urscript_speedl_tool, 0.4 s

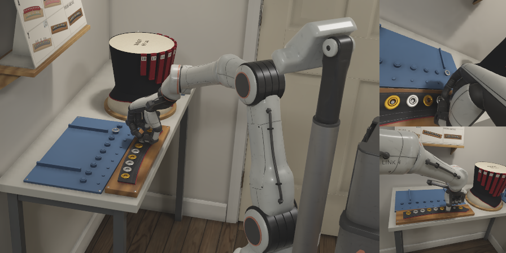R -100 940 1751, -1 100 1, -73 -1 68, 1, tips 25 49 151, 26 81 154, 9 62 100, -14 57 89, -30 56 80. Base. Camera 955, 3 45 89, 100 -6 0

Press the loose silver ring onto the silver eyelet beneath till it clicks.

speedl(in_tool([0.000, 0.003, -0.040, 0.00, 0.00, 0.00]), a=5)
rq_move(252)
set_thumb([-0.001, -0.004, -0.005])
set_index([0.002, 0.000, -0.006])
set_middle([0.000, 0.000, -0.002])
set_ring([0.000, 0.000, 0.000])
set_little([0.000, 0.003, -0.003])
set_base([0.000, 0.000, 0.000])
